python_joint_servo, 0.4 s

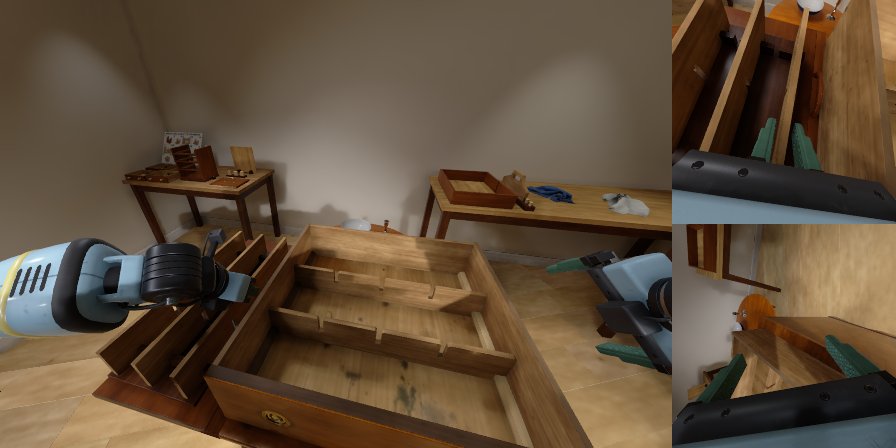R joints 91 63 -46 131 -121 92 120, 509 -299 1070, 67 -1 -74, -67 -45 -60, 110. L joints 109 69 -87 129 -127 70 64, 514 299 963, 61 -2 -79, -3 -100 0, 24. Torso joints 418. Base. Head 13 30. Camera 196 20 1351, 85 19 -50, 22 -98 0
right.servo_j([1.595, 1.103, -0.811, 2.284, -2.115, 1.611, 2.091])
right.gripper.move(0.110)
left.servo_j([1.899, 1.209, -1.518, 2.251, -2.222, 1.225, 1.126])
left.gripper.move(0.024)
torso.move(0.418)
base.move(0.000, 0.000, 0.000)
head.move(0.219, 0.520)

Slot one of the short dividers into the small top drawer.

right.servo_j([1.595, 1.103, -0.811, 2.283, -2.115, 1.610, 2.090])
left.servo_j([1.883, 1.198, -1.523, 2.231, -2.242, 1.210, 1.127])
